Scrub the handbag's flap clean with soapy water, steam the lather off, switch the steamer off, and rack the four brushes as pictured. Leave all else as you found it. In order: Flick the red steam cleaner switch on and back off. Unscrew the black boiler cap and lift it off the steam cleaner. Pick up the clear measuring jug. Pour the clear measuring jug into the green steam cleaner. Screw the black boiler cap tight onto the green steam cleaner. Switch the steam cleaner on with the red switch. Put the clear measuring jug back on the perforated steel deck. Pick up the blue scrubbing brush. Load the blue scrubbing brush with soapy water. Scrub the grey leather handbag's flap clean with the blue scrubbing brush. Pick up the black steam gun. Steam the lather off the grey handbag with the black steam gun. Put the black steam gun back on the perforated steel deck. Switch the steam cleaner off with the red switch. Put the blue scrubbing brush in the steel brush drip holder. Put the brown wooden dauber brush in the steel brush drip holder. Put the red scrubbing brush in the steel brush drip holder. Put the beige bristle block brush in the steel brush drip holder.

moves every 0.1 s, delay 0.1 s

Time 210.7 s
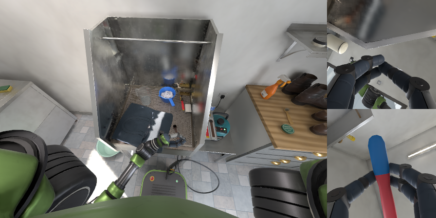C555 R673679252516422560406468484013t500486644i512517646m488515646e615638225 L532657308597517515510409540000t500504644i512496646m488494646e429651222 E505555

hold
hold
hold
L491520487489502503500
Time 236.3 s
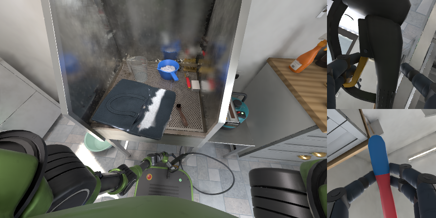C555 R673679252516422560406468484013t500486644i512517646m488515646e615638225 L530762293585542468517535592063t500538646i512463647m488452647e454658259 E505555

Lt500495500i500501500
Lt500495500
Lt500495500i500499500
Rt500519491i500484494m500487495 Lt500495500
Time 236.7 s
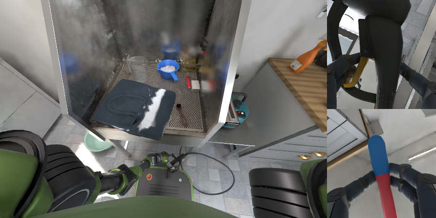C555 R673679252516422560406468484013t500486644i512517646m488515646e615638225 L530762293585542468517535592057t500532646i512464647m488451647e454658259 E505555

Lt500495500
Lt500495500
Lt500496499i500504499m500504500
Lt500485495i500514498m500514500
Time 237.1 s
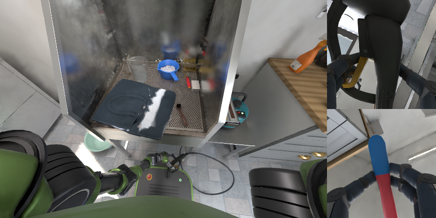C555 R673679252516422560406468484013t500486644i512517646m488515646e615638225 L530762293585542468517535592052t500527646i512463647m488452647e454658259 E505555

Lt500475489i500522495m500523498
Lt500474488i500522495m500524497
L500499500500500499500t500480491i500519495m500523495
Lt500484495i500516496m500521495
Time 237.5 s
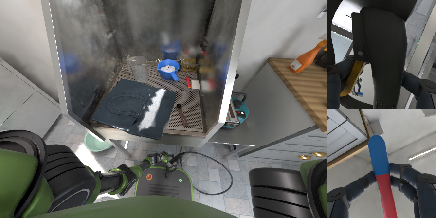C555 R673679252516422560406468484013t500486644i512517646m488515646e615638225 L530762293585542468517535592004t500502635i512486642m488475644e454658259 E505555

L500494499t500491500i500513497m500515496
L499487498t500493501i500510498m500512498
L499482496t500492499i500510497m500512497
L499480496t500490497i500511496m500512497
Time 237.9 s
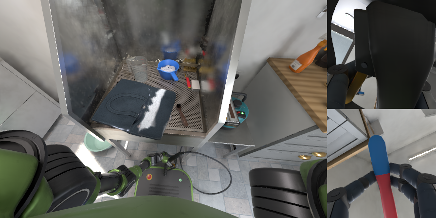C555 R673679252516422560406468484013t500486644i512517646m488515646e615638225 L530760292585541468518535592000t500497637i512493642m488482643e451659255 E505555

L499479496t500489496i500513495m500513496
L499479496m500513496
L499484497t500489495i500514494m500513496
Li500515493m500513496
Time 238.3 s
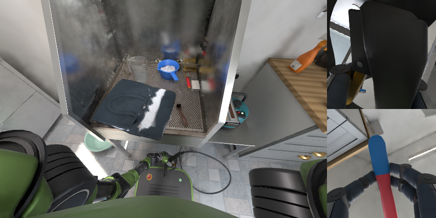C555 R673679252516422560406468484013t500486644i512517646m488515646e615638225 L530753291585541468518535592000t500495638i512493643m488484642e445658247 E505555

Li500516492
Li500517491
hold
Lt500489495
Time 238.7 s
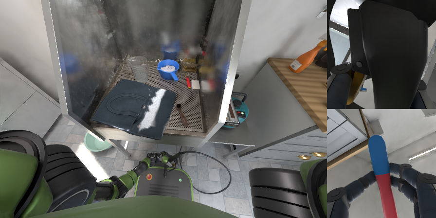C555 R673679252516422560406468484013t500486644i512517646m488515646e615638225 L530752291585541468518535592000t500495639i512494643m488485642e445658247 E505555

L497496492503503500500i500517491
L492488476510509499500
L487480460516516498500i500518490
L483475451520520497500
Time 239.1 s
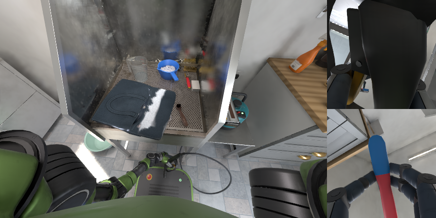C555 R673679252516422560406468484013t500486644i512517646m488515646e615638225 L528750287584543466523530593000t500495639i512494643m488485642e440658241 E505555

L482473449522521496500i500519490m500513497
L481472449522522496500t500489495i500519489
L484476457519519496500
L489484472512512497500i500520489m500513496
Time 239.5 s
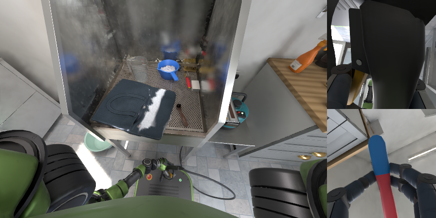C555 R673679252516422560406468484013t500486644i512517646m488515646e615638225 L522741270576549457546505589000t500495640i512495643m488485643e428654230 E505555

L495492487i500520488
Li500521487
hold
hold
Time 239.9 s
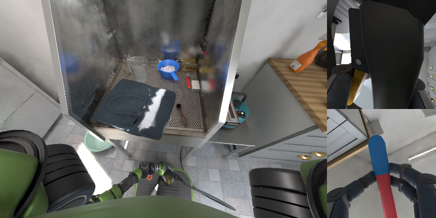C555 R673679252516422560406468484013t500486644i512517646m488515646e615638225 L520739265574551456552498585000t500495640i512495643m488485643e426653228 E505555

hold
hold
Lt500489495i500522486
hold
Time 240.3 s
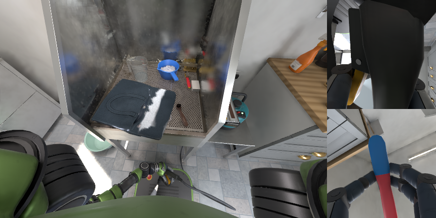C555 R673679252516422560406468484013t500486644i512517646m488515646e615638225 L520739265574551456552498585000t500495640i512495643m488485643e426653228 E505555

R499497500e501498500 L499498500
R499493500e501494500 L499494500e500495500
R500488500e501489500 L499489500t500489495i500523485e500489500
R500483500e500484500 L500483500e500484500
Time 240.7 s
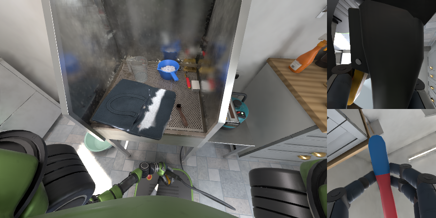C555 R673679252516422560406468484013t500486644i512517646m488515646e615638225 L520738265574551456552498585000t500495641i512495643m488486643e426653228 E505555

R500477500e501478500 L500478500e500479500
R499472500e504471499 L500473500e499475499
R499467500e510464497 L499469500i500523484e498472498
R499466500e511463497 L499467500e498471497
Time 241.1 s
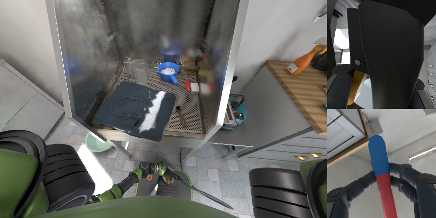C555 R673679252516422560406468484013t500486644i512517646m488515646e617635225 L520738265574551456552498585000t500495641i512496643m488486643e426651228 E505555

R499467500t500518492i500483493m500486495e508465498 L499468500e498472498
R499470500e503470499 L500470500e499472499
R499472500e500472500 L500472500e500473500
R499474500e498475501 L499474500e501474501
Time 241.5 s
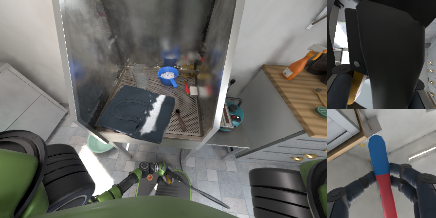C555 R673677252516422560406468484013t500486644i512517646m488515646e619633224 L520737265574551456552498585000t500495641i512497642m488486643e425651227 E505555

R499473500e500474500 L499473500t500490495i500523484e501474500
R499473500e499475500 L499474500e501474500
R499472500e501472500 L500472500e500473500
R499472500e500474500 L500473500e500473500
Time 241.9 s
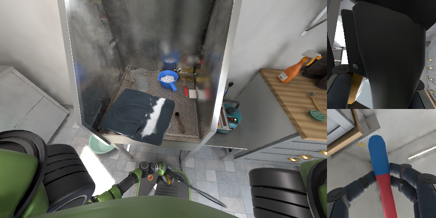C555 R673677252516422560406468484013t500486644i512517646m488515646e619634224 L520737265574551456552498585000t500495641i512497641m488486643e425652227 E505555

R499473500e498475501 L500473500e501473501
R499472500e499473500 L499473499e501473500
R499473500e498474501 L499473500e501473500
R499471500e501472500 L499472500e500473499
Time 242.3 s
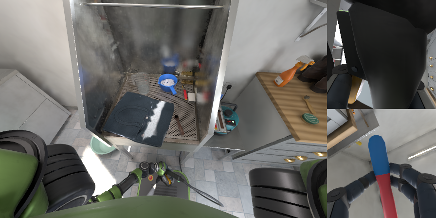C555 R673677252516422560406468484013t500486644i512517646m488515646e619634224 L520737265574551456553498585000t500495641i512498641m488486643e425652227 E505555

R499472500e499474500 L499473500e501473500
R499472500e500473500 L499472500e501473500
R499473500e497475501 L499473500e501473500
R499472500e500473500 L500471500e500473500
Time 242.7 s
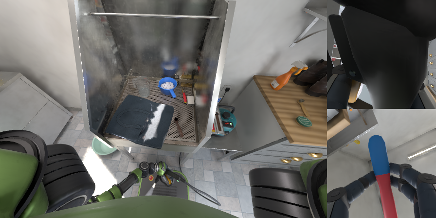C555 R673677252516422560406468484013t500486644i512517646m488515646e619635224 L520737265574551456552498585000t500495641i512498641m488486643e425652227 E505555

R499471500e501472500 L500471500e500473500
R499472500e500473500 L500472500e501473500
R499472500e500473500 L499472500e501473500
R499473500e499474500 L499473500e501473500
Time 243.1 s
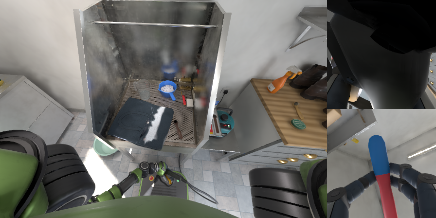C555 R673677252516422560406468484013t500486644i512517646m488515646e619633224 L520737265573551456552498585000t500495641i512498641m488486643e425651227 E505555

R499473500e498475501 L499473500e501474500
R499473500e499475501 L499473500e501474500
R499473500e499474500 L499473500499500499500e501474500
R499474500e497476501 L499474500e502474501
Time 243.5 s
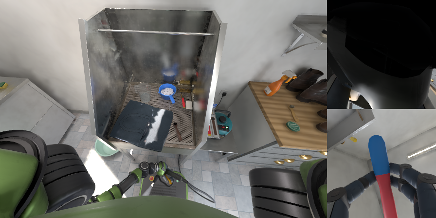C555 R673678252516422560406468484013t500486644i512517646m488515646e619635224 L520737265573551456553498585000t500495641i512498641m488486643e425652227 E505555

R499478500e488484504 L499478500e503475503
R499483500e486490504 L500483500e503479503
R499488500e490494503 L500489500e502487503
Re497496501
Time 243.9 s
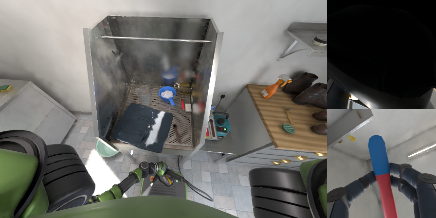C555 R673679252516422560406468484013t500486644i512517646m488515646e615637225 L520739265574551456553498585000t500495641i512498641m488486643e426652228 E505555

L499497500
hold
hold
L502478500505501497500
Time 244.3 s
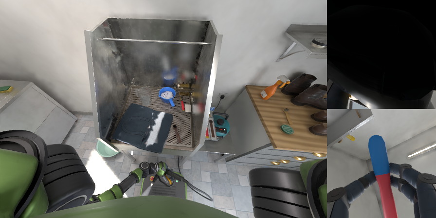C555 R673679252516422560406468484013t500486644i512517646m488515646e615638225 L520739265574551456553498585000t500495641i512498641m488486643e426653228 E505555

R499499500 L505458501510501496500
L508442502514501494500
L509437503514501494500
L509436505515500493500
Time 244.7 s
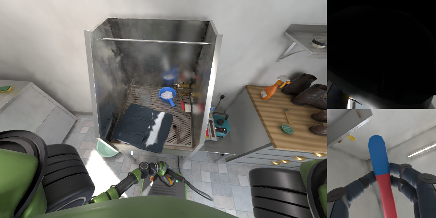C555 R673679252516422560406468484013t500486644i512517646m488515646e615638225 L523724266575554462553485583000t500495641i512498641m488486643e418649225 E505555

L510437508515500493500
L512438512515501492500
L515440515515501492500
L518442519516502491500
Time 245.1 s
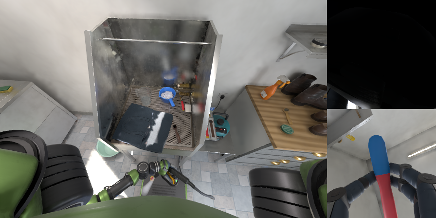C555 R673679252516422560406468484013t500486644i512517646m488515646e615638225 L527704269579555471553466578000t500495641i512498641m488486643e411646223 E505555

L520444523516502491500
L521445526516502490500
L521446528516503490500
L521448530517503490500
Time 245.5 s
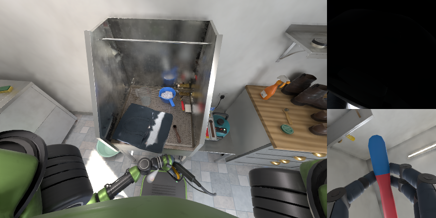C555 R673679252516422560406468484013t500486644i512517646m488515646e615638225 L533688276582553478551450570000t500495641i512498641m488486643e414647224 E505555

L520449533517503490500
L519452536518504490500
L518455539518505491500
L516462538515504492500
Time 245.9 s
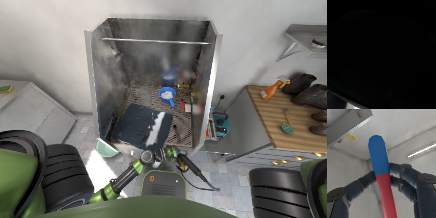C555 R673679252516422560406468484013t500486644i512517646m488515646e615638225 L541670289586548486548430552000t500495641i512499640m488486643e423652227 E505555

L513472536511504494500
L509483531
L507491527502502497500
L505495524
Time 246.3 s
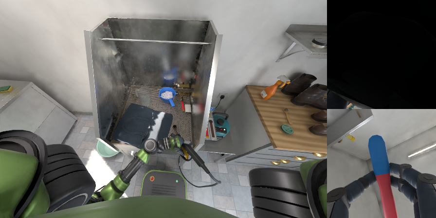C555 R673679252516422560406468484013t500486644i512517646m488515646e615638225 L545663299587547487547423543000t500495641i512499640m488486644e433655233 E505555

L505497523499501498500
L505498522
L505498523
L505498523499501498500
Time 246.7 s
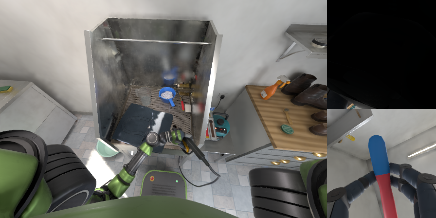C555 R673679252516422560406468484013t500486644i512517646m488515646e615638225 L547663307587547486548423541000t500495641i512500640m488486644e439657239 E505555

L504498522
L503498515
hold
hold
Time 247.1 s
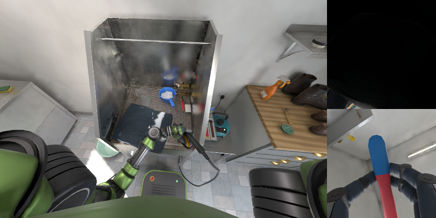C555 R673679252516422560406468484013t500486644i512517646m488515646e615638225 L549663313587547485548422541000t500495641i512500640m488486644e443658244 E505555

hold
hold
L486499493
L474500486498499499500
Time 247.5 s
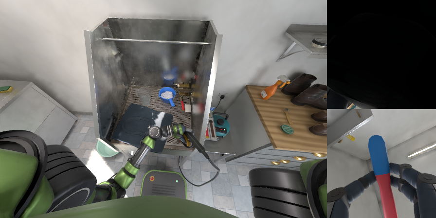C555 R673679252516422560406468484013t500486644i512517646m488515646e615638225 L549663313587547485548422541000t500495641i512500640m488486644e442658243 E505555

L464501480499499500500
L462501477499499500500
L461501477499499500500
L461501477499499500500
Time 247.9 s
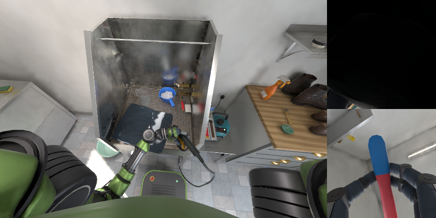C555 R673679252516422560406468484013t500486644i512517646m488515646e615638225 L536664307586548487549423541000t500495641i512500640m488486644e437656232 E505555

Rt500517493i500482493m500485494 L462501478499499500500
L464501481499499500500
L474501493
L486500506
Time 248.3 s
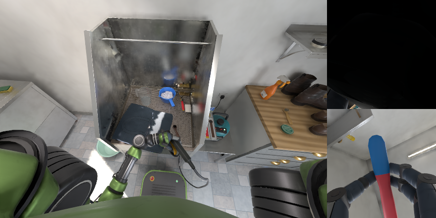C555 R673679252516422560406468484013t500486644i512517646m488515646e615638225 L526665301586550488550424541000t500495641i512500640m488486644e436652220 E505555

L497499517
L503498523
L505498525498500498500
L505498524
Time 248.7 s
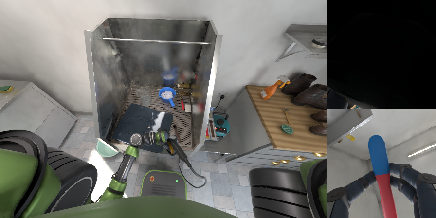C555 R673679252516422560406468484013t500486644i512517646m488515646e615638225 L525665306586550488550424541000t500495641i512500640m488486644e439654226 E505555

L505497523
L505497523499500498500
L505497523
L505498524499500498500
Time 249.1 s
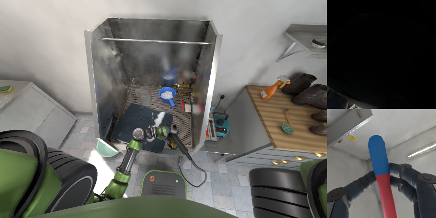C555 R673679252516422560406468484013t500486644i512517646m488515646e615638225 L527664315586550487550424541000t500495641i512500640m488486644e442657234 E505555

L505498524
L505497524498500497500
L505497523
L505497523
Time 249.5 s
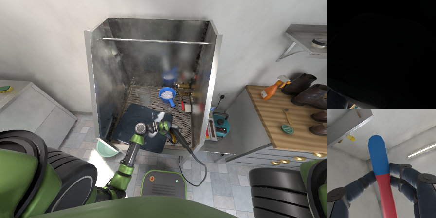C555 R673679252516422560406468484013t500486644i512517646m488515646e615638225 L529664322586549487550424541000t500495641i512500640m488486643e445658242 E505555

L505497523499501498500
L504497524
L504497524499502498500
L504497524
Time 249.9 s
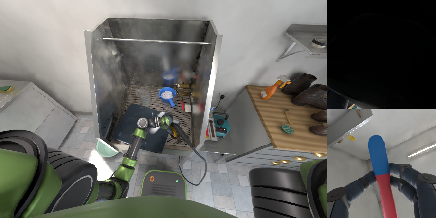C555 R673679252516422560406468484013t500486644i512517646m488515646e615638225 L531664331586549485550423541000t500495641i512500640m488486643e448659250 E505555

L504497523499501497500
L504497523499501497500
L504497523499502497500
L505497523
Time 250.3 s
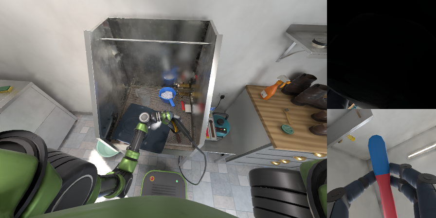C555 R673679252516422560406468484013t500486644i512517646m488515646e615638225 L533663338586548484550423540000t500495641i512500640m488486643e451658259 E505555

L505497524498501498500
L505497523498501498500
L504497523498502498500
L504497523
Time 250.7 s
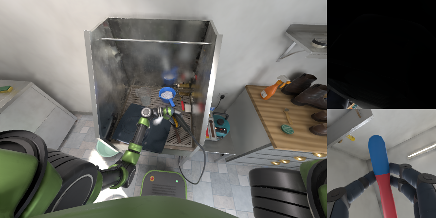C555 R673679252516422560406468484013t500486644i512517646m488515646e615638225 L535663347586547481550423539000t500495641i512500640m488486643e453657268 E505555

L505497523499502498500
L506498523499502498500
L506498523499503498500
L506498523499503498500
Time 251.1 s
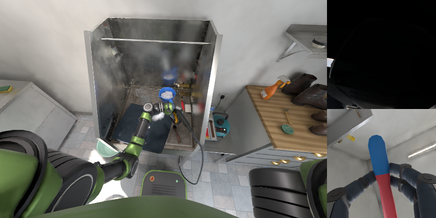C555 R673679251516422560406468484013t500486644i512517646m488515646e615638225 L538663355586546478551422537000t500495641i512500640m488486643e456655277 E505555

L506497523498503498500
L506497523498503499500
L506498524498502499500
L507498524499502499500
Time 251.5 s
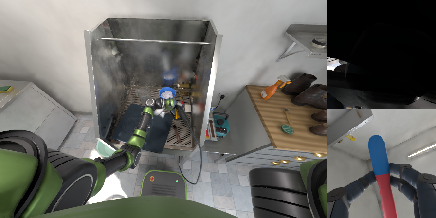C555 R673679252516422560406468484013t500486644i512517646m488515646e615638225 L540663361585546475552422535000t500495641i512500640m488486643e459651288 E505555

L507498523499502499500t500490495m500513496
L507497522499502499500
L504498515
hold
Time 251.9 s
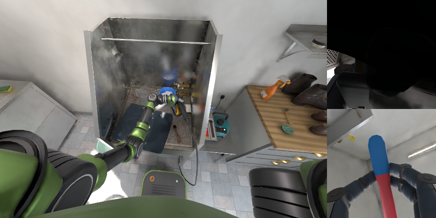C555 R673679251516422560406468484013t500486644i512517646m488515646e615638225 L543663370584546472553422532000t500495641i512501640m488486643e462646297 E505555

hold
hold
hold
hold
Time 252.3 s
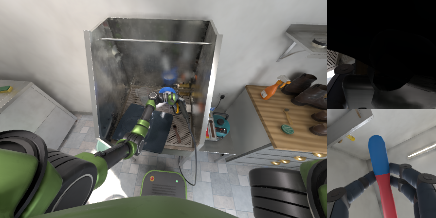C555 R673679251516422560406468484013t500486644i512517646m488515646e615638225 L543663370584546472553422532000t500495641i512501640m488486643e462646297 E505555

L499498500
hold
L501500496498500497500
L504503490497500492500
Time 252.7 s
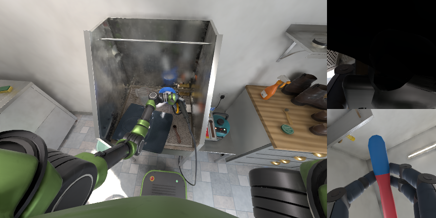C555 R673679251516422560406468484013t500486644i512517646m488515646e615638225 L543663370584546472553422533000t500495641i512501640m488486643e462646297 E505555

L506506484495500487500
L508508480495500484500
L508508479495499484500
L506507478496499487500
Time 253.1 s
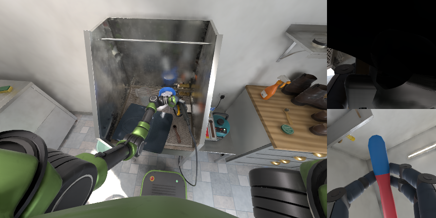C555 R673679251516422560406468484013t500486644i512517646m488515646e615638225 L546665364590531469541416535000t500495641i512501640m488487643e462647294 E505555

L502504479496499490500
L498501480
L496500480
L494499480
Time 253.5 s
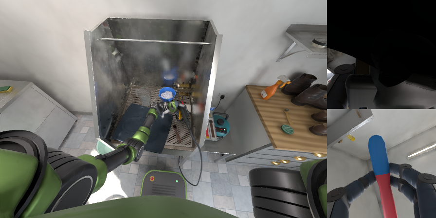C555 R673679251516422560406468484013t500486644i512517646m488515646e615638225 L547666359592524469535414537000t500495641i512501640m488486643e461650289 E505555

L494499480
L494498480
L495498484
hold
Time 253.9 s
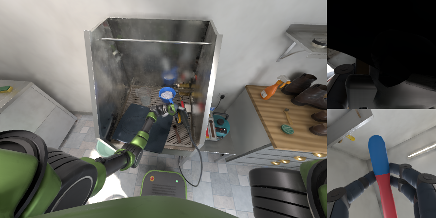C555 R673679251516422560406468484013t500486644i512517646m488515646e615638225 L545666352592524469534414537000t500495641i512501640m488486643e459653282 E505555

hold
hold
hold
L499502500502503506500
